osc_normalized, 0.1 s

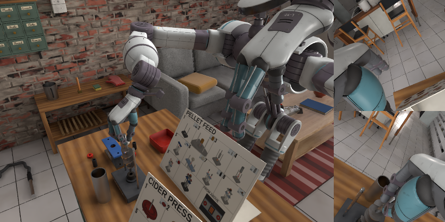R 780 43 243, 0 1 -100, 100 5 0, 0, tips 21 47 152, 34 66 154, 9 64 153. L 679 524 576, 0 0 -100, -98 -19 0, 119, tips 21 14 152, 30 -130 154, 6 -130 154. Base. Camera 989 773 793, -40 -76 -51, -87 48 -3

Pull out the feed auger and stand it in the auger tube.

[0.062, 0.002, 0.059, 0.000, 0.000, 0.000, 1.00, 0.000, 0.000, 0.000, 0.000, 0.000, 0.000, 0.000, 0.000, 0.000, 0.000, 0.000, 0.000, 0.000, 0.000, 0.000, -1.00, 0.000, 0.000, 0.000, 0.000, 0.000, 0.000, 0.000, 0.000, 0.000, 0.000, 0.000, 0.000]
